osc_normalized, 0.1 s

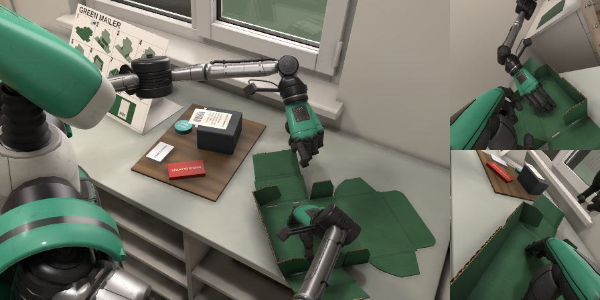R 556 -115 795, 2 2 -100, 21 98 3, 96, tips 16 -11 122, 21 104 125, 4 107 125, -13 106 122, -28 104 102. L 614 17 924, 8 -16 -98, 23 96 -14, 27, tips 16 -18 106, 16 -76 108, 6 -44 74, -10 -40 66, -22 -39 60. Base. Camera 136 -596 1618, 31 68 -66, 91 -41 1

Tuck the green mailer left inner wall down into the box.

[0.000, 0.000, 0.000, 0.000, 0.000, 0.000, -0.80, 0.000, 0.000, 0.000, 0.000, 0.000, 0.000, 0.000, 0.000, 0.000, 0.000, 0.000, 0.000, 0.000, 0.000, 0.000, 0.059, -0.019, -0.035, 0.046, -0.087, 0.009, 0.43, 0.000, 0.000, 0.000, 0.000, 0.000, 0.000, 0.000, 0.000, 0.000, 0.000, 0.000, 0.000, 0.000, 0.000, 0.000, 0.000, 0.000, 0.000]
